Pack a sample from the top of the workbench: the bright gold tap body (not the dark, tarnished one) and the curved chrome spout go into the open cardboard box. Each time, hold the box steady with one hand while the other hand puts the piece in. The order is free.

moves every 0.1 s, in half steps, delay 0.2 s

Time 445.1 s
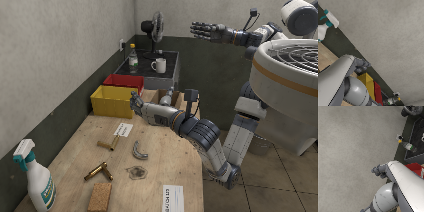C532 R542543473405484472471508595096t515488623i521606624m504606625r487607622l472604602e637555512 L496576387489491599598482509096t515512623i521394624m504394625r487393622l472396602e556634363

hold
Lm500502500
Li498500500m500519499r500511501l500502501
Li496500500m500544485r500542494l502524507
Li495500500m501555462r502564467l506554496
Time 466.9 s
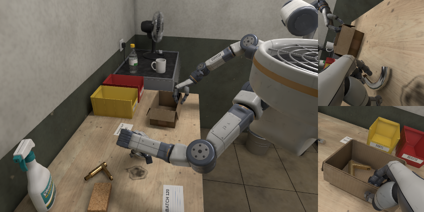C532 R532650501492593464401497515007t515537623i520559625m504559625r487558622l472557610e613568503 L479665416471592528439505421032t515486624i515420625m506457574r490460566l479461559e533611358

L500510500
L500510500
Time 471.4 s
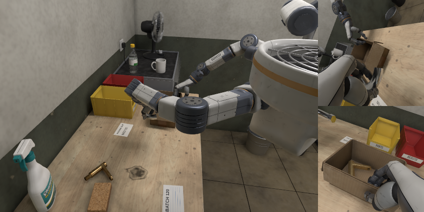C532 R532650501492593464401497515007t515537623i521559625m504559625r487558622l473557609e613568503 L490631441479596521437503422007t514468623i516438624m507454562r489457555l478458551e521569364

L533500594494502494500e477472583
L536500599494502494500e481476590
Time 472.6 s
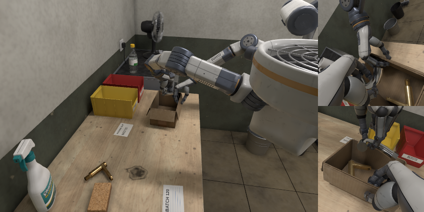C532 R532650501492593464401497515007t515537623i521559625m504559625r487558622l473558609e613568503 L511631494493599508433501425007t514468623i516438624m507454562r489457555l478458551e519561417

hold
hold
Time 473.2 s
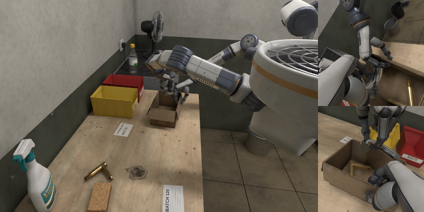C532 R532650501492593464401497515007t515537623i521559625m504559625r487558622l473558609e613568503 L511631494492599508434501425007t514468623i516438624m507454562r489457555l478458551e519561417

Re505506502 L500516500e500518500
Re506506499 L500522500e500524500
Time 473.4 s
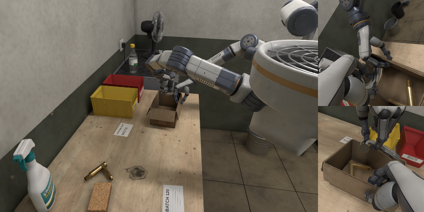C532 R532650501492593464401497515007t515537623i521559625m504559625r487558622l473558609e613568504 L511632494492599508434501425007t514468623i516438624m507454562r489457555l478458551e519561417

Re505506497 L500528500e500530500
Re507508496 L500534500e500534500
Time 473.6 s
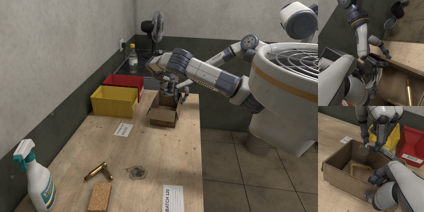C532 R532650501492593464401497515007t515537623i521559625m504559625r487558622l473558609e613569504 L511635495492599508434501425007t514468623i516438624m507454562r489457555l478458551e519564417

Re506510494 L502536499e500538500
R499498498e506512494 L500538500e500540500
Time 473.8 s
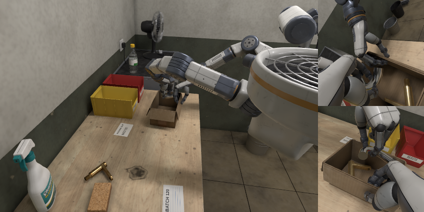C532 R532650501492593464401497516007t515537623i521559625m504559625r487558622l473558609e614570503 L511639494493599508434501425007t514468623i516438624m507454562r489457555l478458551e519568418

Re508512493 L500538500e500540500
Re508512493 L500538500e500540500
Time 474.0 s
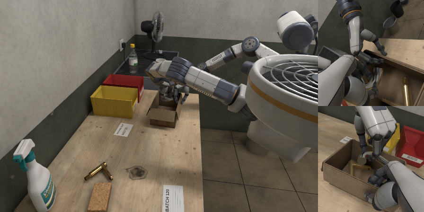C532 R532650501492593464401497516007t515537623i521559625m504559625r487558622l473558609e615571502 L511643494492599508433501425007t514468623i516438624m507454562r489457555l478458551e519572417

R502498499498498501500e508514493 L500538500e500538500
Re508514493 L500534500e500536500
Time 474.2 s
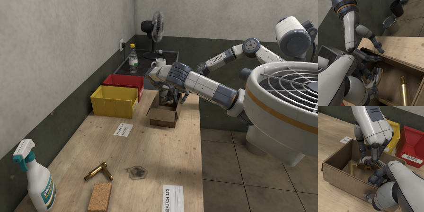C532 R532650501492593464401497516007t515537623i521559625m504559625r487558622l473558609e616573502 L511648495492599508434501425007t514468623i516438624m507454562r489457555l478458551e519577418

R499500498e507512496 L500530500e500530500
R499500498501500502500e505510497 L502524499e500526500
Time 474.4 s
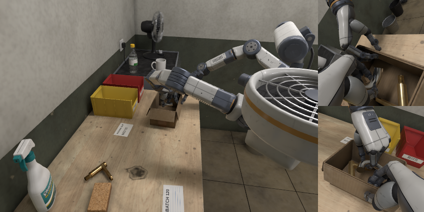C532 R532650501492593463401497515007t515537623i521559625m504559625r487558622l473558609e616574501 L511652495493599508434501425007t514468623i516438624m507454562r489457555l478458551e519581418

Re505508497 L500518500e500520500
R500502500 L500512500e500514500
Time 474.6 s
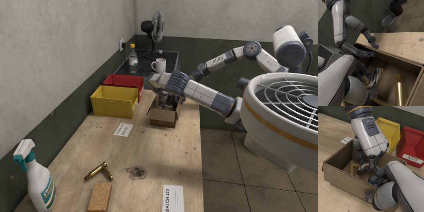C532 R532650501491593464401497515007t515537623i521559625m504559625r487558622l473558609e617575501 L511654495492599508433501425007t514468623i516438624m507454562r489457555l478458551e519584417

L500506500
hold
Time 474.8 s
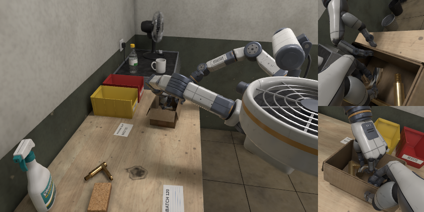C532 R532650501491593464401496515007t515537623i521559625m504559625r487558622l473558609e617576500 L511656495492599508434501425007t514468623i516438624m507454562r489457555l478458551e519585417

hold
hold
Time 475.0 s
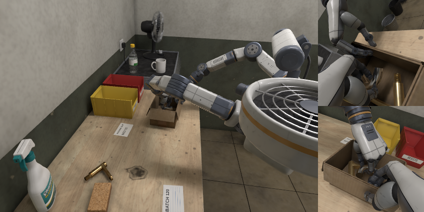C532 R532650501491593464401496515007t515537623i521559625m504559625r487558622l473558609e617576500 L511656495492599508434501425007t514468623i516438624m507454562r489457555l478458551e519585417

Ri499488495m501498499
L499504498502496504500
L498508496507494510500
L500508496511494512500e490500469
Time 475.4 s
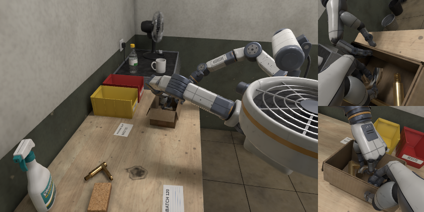C532 R532650501491593464401496515007t515537623i521558625m504559625r487558622l473558609e617576500 L511656495492599508434501425007t514468623i516438624m507454562r489457555l478458551e519585417

L501508497513494511500
L501510497512492509500
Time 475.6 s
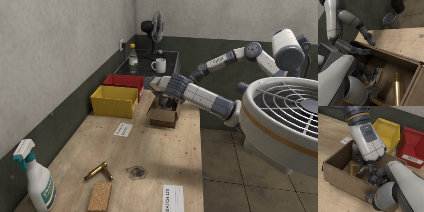C532 R532650501491593464401496515007t515537623i520559625m504559625r487558622l473558609e617576500 L510657494488599511436501423007t514468623i516438624m507454562r489457555l478458551e518585414

L499510498511492512500
L499508498508496507500e495506482
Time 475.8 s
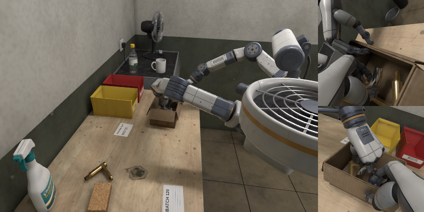C532 R532650501491593464401496515007t515537623i520558625m505559625r487558622l473558609e617576500 L510658494484597516438502422007t514468623i516438624m507454562r489457555l478458551e517585411

L502508499e493514488
L502512499500500500500e494516494
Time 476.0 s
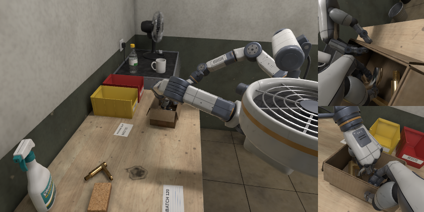C532 R532650501491593464401496515007t515537623i520559625m505559625r487558622l473558609e617576500 L510659494479596519440502420007t514468623i516438624m507454562r489457555l478458551e517585409

L500512500
L500512500
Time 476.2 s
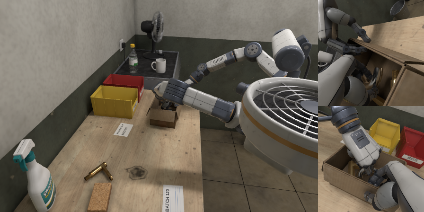C532 R532650501491593464401496515007t515537623i520559625m505559625r487558622l473558609e617576500 L510660494479596520440503420007t514468623i516438624m507454562r489457555l478458551e516587408

L498510501
L500510500e500500504
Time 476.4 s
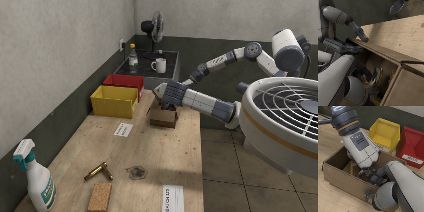C532 R532650501491593464401496515007t515537623i520559625m505559625r487558622l473558609e617576500 L510662494479596519440503420007t514468623i516438624m507454562r489457555l478458551e516588409

L500510500e502496508
L500510500t507464482e502498508
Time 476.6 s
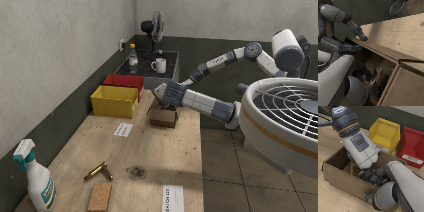C532 R532650501491593464401496515007t515537623i520559625m505559625r487558622l473558609e617576500 L510663494479596519440503420007t514468623i516438624m507454562r489457555l478458551e516588409

L500512500e503498505
L500510500e502498508
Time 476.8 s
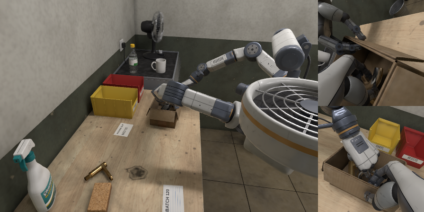C532 R532650501491593464401496515007t515537623i520559625m505559625r487558622l473558609e617576500 L510664494479596519440503420007t515468623i516438624m507454562r489457555l478458551e516588410

Rt500515494 L500510500e502498508
L500510500e502498508
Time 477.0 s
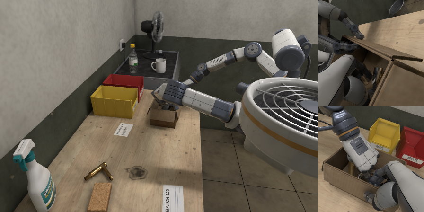C532 R532650501491593464401496515007t515537623i520559625m505559625r487558622l473558609e617576500 L510665494479596519440503420007t515468623i516439624m507454562r489457555l478458551e517587411

L499512498e503498510
L499508498
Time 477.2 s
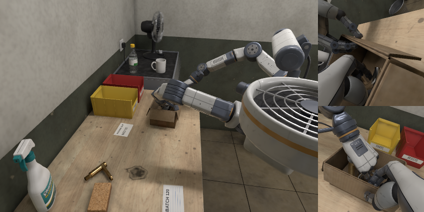C532 R532650501491593464401496515007t515537623i520559625m505559625r487558622l473558609e617576500 L510666494479596519440503420007t516469623i516439624m507454562r489457555l478458551e517587412

hold
hold
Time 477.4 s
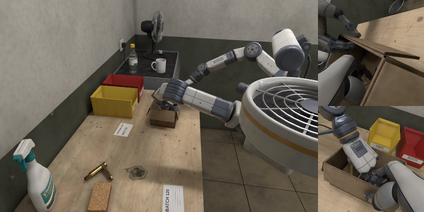C532 R532650501491593464401496515007t515537623i520559625m505559625r487558622l473558609e617576500 L510668494479596520440503420007t516469623i516439624m507454562r489457555l478458551e517587412

L500502500t503476491i503523490
Lt500496499i500504499
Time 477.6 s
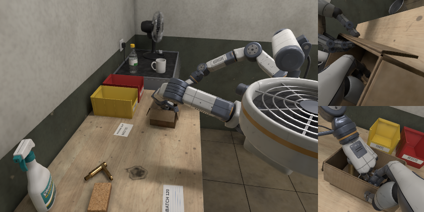C532 R532650501491593464401496515007t515537623i520559625m505559625r487558622l473558609e617576500 L510668494479596520440503420007t516469623i516439624m507454562r489457555l478458551e517587412

Lt500502500i500498500
Lt500503500i501496500
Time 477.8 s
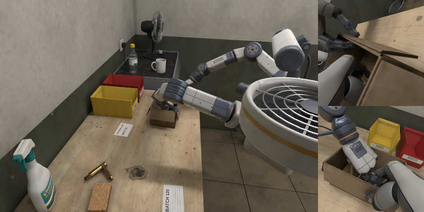C532 R532650501491593464401496515007t515537623i520559625m505559625r487558622l473558609e617576500 L510668494479596520440503420008t515469623i516438624m507454562r489457555l478458551e517587412

Lt501509500i501492500m500500502r500501501l500501501
Lt500510501i500489501m500502506l501503503
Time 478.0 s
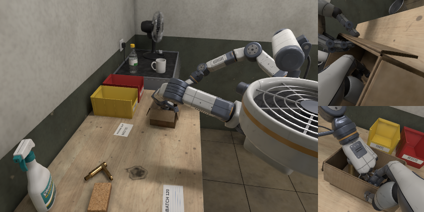C532 R532650501491593464401496515007t515537623i520559625m505559625r487558622l473558609e617576500 L510668494479596519440503420011t515471623i516436624m507454562r489457555l478458551e517587412

Lt500507501i499493501m500502507r500502506l501503504
Lt500504501m499502508r500501504l500500504
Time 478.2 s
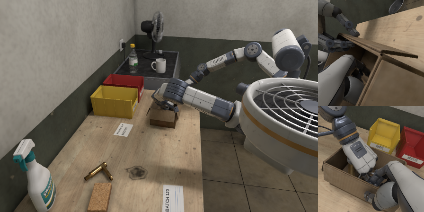C532 R532650501491593464401496515007t515537623i520559625m505559625r487558622l473558609e617576500 L510668494479596519440503420019t515477623i516430624m507455565r490458556l478459552e517587412

L500496500m499500506r500501507l500500503
L500488500t500502500
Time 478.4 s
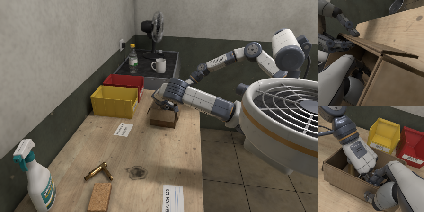C532 R532650501491593464401496515007t515537623i520559625m505559625r487558622l473558609e617576500 L510668494479596519440503420023t515479624i516427625m507457570r490459560l478461555e517587412

L500476500t500501500r500501505l501500502
L500460500t500499500m500500501r500500502e501484486
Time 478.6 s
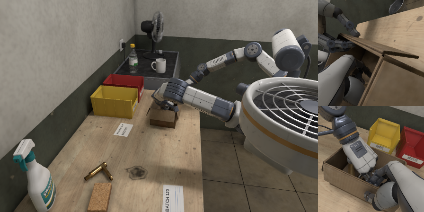C532 R532650501491593464401496515007t515537623i520559625m505559625r487558622l473558609e617576500 L510667494479596519440503420024t515481624i515427625m506457573r490459563l478460556e517586412

L500448500l501500502e500484479
L500442500r500500501e501484477
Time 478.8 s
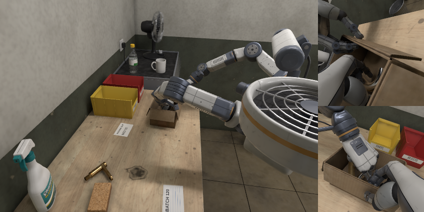C532 R532650501491593464401496515007t515537623i520559625m505559625r487558622l473558609e617576500 L510663494479596519440503420024t515481624i515427625m506457573r490460565l478460557e517585411

Rt500509497i500493497m500499499 L501440502e501486481
Rt500502500i500499500m500499500r501500500 L501440502l500500501e501488481
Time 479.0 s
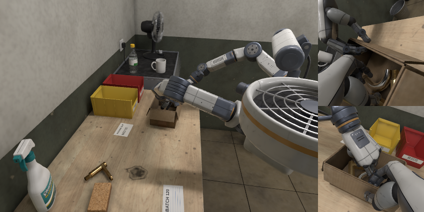C532 R532650501491593464401496515007t515537623i520559625m505559625r487558622l473558609e617576500 L510656494479596519440503420023t515480624i515427625m506457574r490459566l479460558e517583408

Rt500498500i500502500m500502500r500502500l500502500 L500438500e500492479
Rt500496500i500504500m500504500r500504500l500504500 L498440496
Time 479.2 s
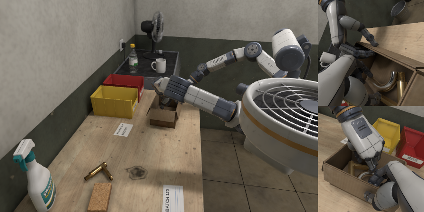C532 R532650501491593464401496515008t516536623i520559625m504559625r487558622l473558609e617576500 L510650494479596520440503420023t515480624i515427625m506457574r490460566l479460558e517582406

Rt500493500i500506500m500508500r500510500l500508500 L493440490501500502500t500510500i500490500l501501501
Rt499492500i500506500l500509500 L488446477503500501500t500522500i500478500
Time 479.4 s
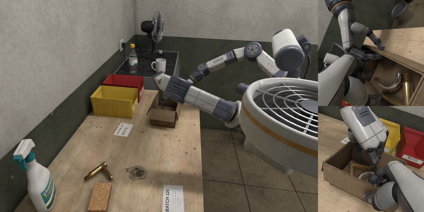C532 R532650501491593464401496515012t516535623i520561625m504561625r487560622l473560609e617576500 L510643494479596519440503420023t515480624i515427625m506457574r490460566l478460559e518580404

R500494500t500489501i500509500m500509500r500510499l500511500 L482452462504500500500t500531499i500470499
R499478498500496500500t500488501i500511500m500510500r500511499l499513500 L473462451505500502500
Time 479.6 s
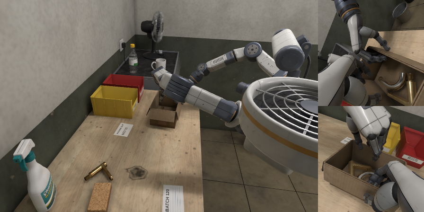C532 R532650501491593464401496515021t515530623i520565625m504566625r487566622l473565609e617576500 L509637491478595520440503420037t515488625i515417626m506457574r490460567l479461560e518578401

R501458497498492501500 L468470442506502503500i500489498
R504438495498486501500r500505500 L468476438506502503500
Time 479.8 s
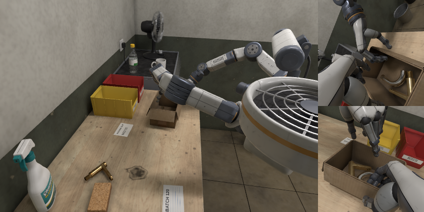C532 R532648501491593463401496514033t515523624i520571625m504571625r487572622l473573609e618575500 L506632486478595523440505420067t515508624i515397625m506457574r490460567l479461560e518578395

R513424491500482500500t500493500i501506500m500506500r500506500l500507500 L468476438506500503500
R533426473502478499500t500482500i501517500m500517500r500517500l500514499 L467476440506500503500
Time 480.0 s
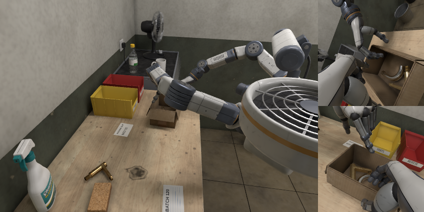C532 R532642501493592462401496509042t515519624i520576625m504576625r487577621l472578609e619573499 L502630480477594526439506421071t515512623i515395624m506457574r490460567l479461560e518580388

R550434459500476500500t500472499i500528499m500528500r500525501l500521495 L470478441505502502500
R558444452500478500500t500475499i500524499m500525500r500521500l500518494 L474480448505500502500
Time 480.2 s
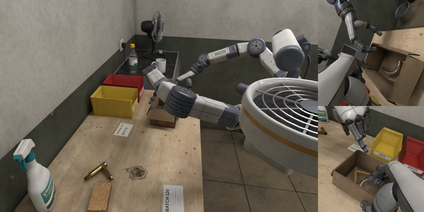C532 R536634498496593463400496501054t515513625i521582625m504582625r487583622l472584609e621568498 L499627473475593528439508421071t515512623i515395624m506457574r490460567l479461560e518582381

R552456458500480500500 L479484461504500503500
R539470467500484500500r500506499 L486490474
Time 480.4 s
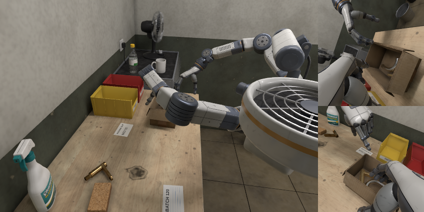C532 R542627493499593463400496493094t515493624i521602625m504601626r487600622l472598605e627563496 L496625467475592530439509421071t515512623i515395624m506457574r490460567l479461560e518585376

R523482480500490500500 L490494485501500502500
Rr500503500l500501500 L494496494
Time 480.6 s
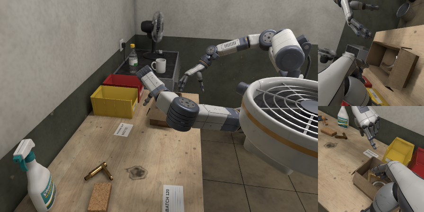C532 R547624489501593463401496487096t515488623i521606624m504606625r487604622l472602603e630559495 L494623464474592531439509422071t515512623i515395624m506457574r490460567l479461560e519586374

L499500498500500500500
R500500500l500501499 L500500500
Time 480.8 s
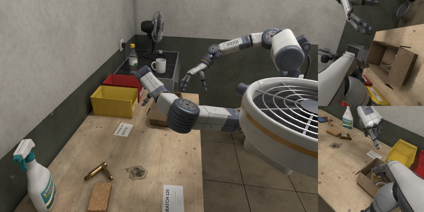C532 R548623488502593463401496485096t515488623i521606624m504606625r487606622l472603603e632559495 L493623463474591532439510422071t515512623i515395624m506457574r490460567l479461560e519586373

Rl500501499
R500500500
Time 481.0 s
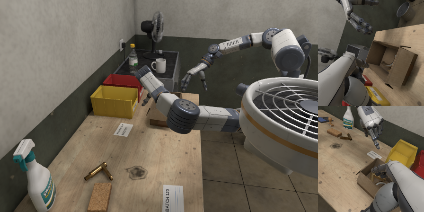C532 R548623488502593463401496485096t515488623i521606624m504606625r487607622l472603603e631559495 L493623463474591531439510422071t515512623i515395624m506457574r490460567l479461560e519586373

hold
hold
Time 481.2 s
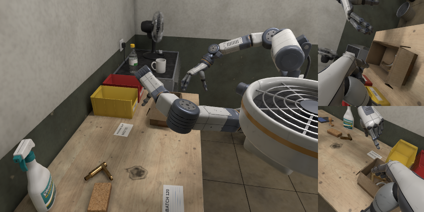C532 R548623488502593463401496485096t515488623i521606624m504606625r487607622l473601604e631559495 L493623463474591531439510422071t515512623i515395624m506457574r490460567l479461560e519586373

hold
hold
